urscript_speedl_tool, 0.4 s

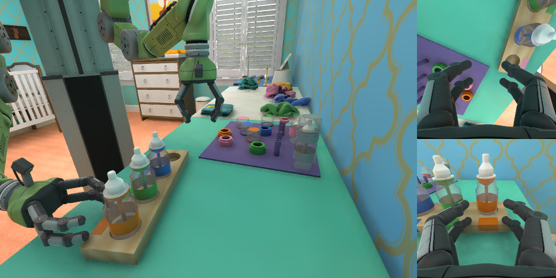R -227 264 285, 98 14 -15, -15 0 -99, 61, tips 18 -38 147, 18 38 147, -18 38 147, -18 -38 147. L -29 159 523, -1 100 -1, -100 -1 -4, 53, tips 19 34 147, 18 -34 147, -18 -34 147, -18 35 147. Base. Camera 322, -2 40 92, 100 5 0

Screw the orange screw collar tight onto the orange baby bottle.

speedl(in_tool([-0.001, 0.001, -0.001, 0.00, 0.00, 0.00]), a=5) # right
rq_move(132) # right
set_thumb([0.000, 0.000, 0.000]) # right
set_index([0.000, 0.000, 0.000]) # right
set_middle([0.000, 0.000, 0.000]) # right
set_ring([0.000, 0.000, 0.000]) # right
speedl(in_tool([-0.154, -0.154, 0.072, -0.01, -0.02, 0.50]), a=5) # left
rq_move(148) # left
set_thumb([0.000, 0.000, 0.000]) # left
set_index([0.000, 0.000, 0.000]) # left
set_middle([0.000, 0.000, 0.000]) # left
set_ring([0.000, 0.000, 0.000]) # left
set_base([0.000, 0.000, 0.000])
